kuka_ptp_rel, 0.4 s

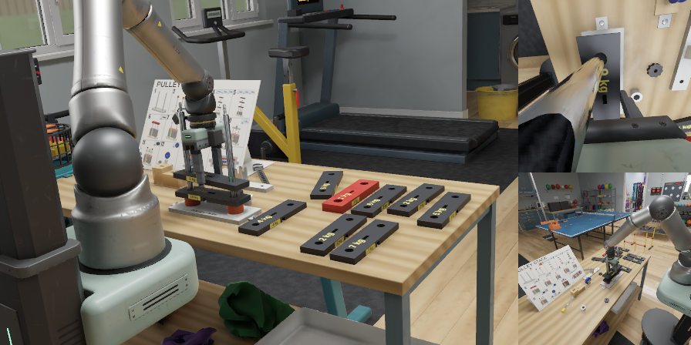R joints -50 37 -32 107 21 48 96, 477 198 875, -6 -8 -99, 100 3 -6, 55. Torso joints 498. Base. Camera -554 -801 1294, 74 61 -28, 61 -79 -9

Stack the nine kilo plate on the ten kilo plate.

PTP_REL {A1 1.05, A2 2.44, A3 1.42, A4 0.36, A5 1.52, A6 -2.71, A7 -0.98}
GRIP(44.6)
